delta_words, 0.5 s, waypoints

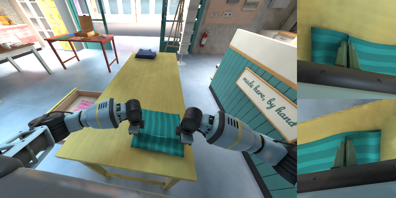R 180 544 246, 0 100 0, -15 0 -99, 2. L -66 544 294, 0 100 0, 15 0 99, 3. Base. Head 9 43. Camera 1369, 0 68 73, 100 0 0

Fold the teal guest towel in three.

R away 2 tipaway 0 open 13 L away 2 tipaway 0 open 13 B500500500 E502499
